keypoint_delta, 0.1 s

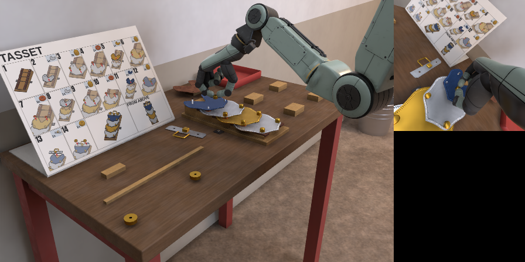R 49 409 1080, 0 100 0, -95 0 31, 0, tips 22 41 129, 25 67 131, 8 54 76, -14 52 68. Base. Camera 1277, 0 43 90, 100 1 0

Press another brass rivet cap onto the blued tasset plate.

R523501523498500503507500502t502512494i502489494m500500500r500500500 B500500500
